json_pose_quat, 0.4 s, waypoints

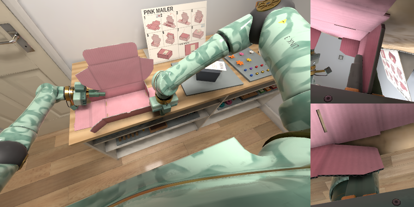R 380 -148 25, -1 0 -100, -3 -100 0, 0. L 577 104 50, -4 -94 -34, 100 -4 -1, 2. Base. Camera 138 -23 524, 51 -18 -84, -34 -94 0
{"right": {"position": [0.380, -0.148, 0.025], "rotation": [0.002, 1.000, -0.014, -0.003], "gripper": 0.000}, "left": {"position": [0.577, 0.104, 0.050], "rotation": [0.394, 0.590, 0.569, -0.416], "gripper": 0.002}, "base": [0.000, 0.000, 0.000]}

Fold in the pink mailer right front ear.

{"right": {"position": [0.449, -0.150, 0.021], "rotation": [0.001, 1.000, -0.014, -0.002]}, "left": {"position": [0.577, 0.104, 0.048], "rotation": [0.394, 0.592, 0.568, -0.415], "gripper": 0.000}}
